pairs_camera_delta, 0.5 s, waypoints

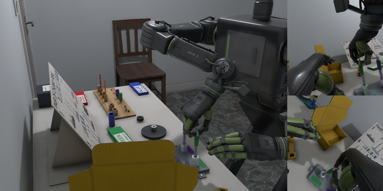R 164 127 911, 1 92 40, -88 20 -43, 2, tips 17 35 106, 18 57 108, 6 46 62, -10 43 55, -22 43 50. L 224 160 828, -72 44 54, 70 47 54, 96, tips 15 12 123, 21 -106 124, 4 -106 125, -13 -107 122, -28 -104 102. Base. Camera 600, -1 -92 -40

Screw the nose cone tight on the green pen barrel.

R: position x=+0 y=+0 z=+0 rotation rx=+0.1 ry=+6.2 rz=+2.6 grip=-1 thumb thumb_x=+3 thumb_y=+17 thumb_z=-9 index index_x=+4 index_y=-16 index_z=-11 middle middle_x=+0 middle_y=+0 middle_z=+0 ring ring_x=+0 ring_y=+0 ring_z=+1 little little_x=+0 little_y=-1 little_z=+1 | L: position x=+0 y=+0 z=+0 | base forward=+0 left=+0 turn_left=+0.0
